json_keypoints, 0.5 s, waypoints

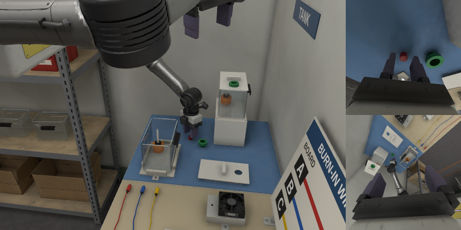R 502 6 594, -1 15 -99, -68 -72 -11, 94. L 438 380 36, 0 0 -100, 69 -72 0, 37. Camera 514 -682 750, -13 85 -51, 99 14 -2
{"right": {"points": [502.6, -12.6, 712.7, 540.7, 47.0, 600.3, 462.8, -35.3, 588.0]}, "left": {"points": [437.2, 380.0, 156.5, 457.1, 359.3, 36.6, 418.0, 400.2, 36.4]}}

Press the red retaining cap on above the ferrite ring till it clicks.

{"right": {"points": [502.6, -12.8, 712.7, 540.7, 46.8, 600.2, 462.8, -35.5, 588.0]}, "left": {"points": [436.2, 380.1, 135.2, 447.5, 368.5, 15.3, 425.7, 391.3, 15.2]}}
